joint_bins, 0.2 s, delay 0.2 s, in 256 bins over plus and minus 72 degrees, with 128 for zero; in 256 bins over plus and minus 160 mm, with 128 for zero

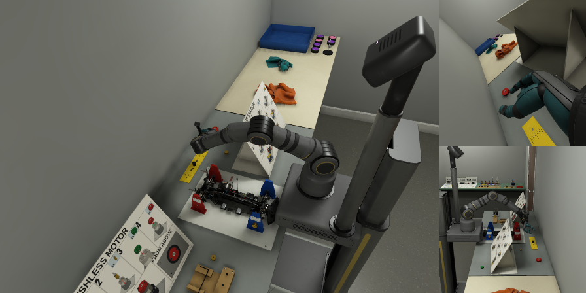R joints -21 54 -21 78 123 -60 35, 616 -132 167, 75 -58 -31, -66 -68 -32, 20, tips 13 16 105, 13 62 105, 6 36 62. Torso joints 583. Base. Camera 74 822 1066, 32 -66 -68, -92 -39 -6

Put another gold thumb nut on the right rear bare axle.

135 138 134 115 139 112 120 64 128 128 128 128 128 128 128 128 128 128 128 128 128
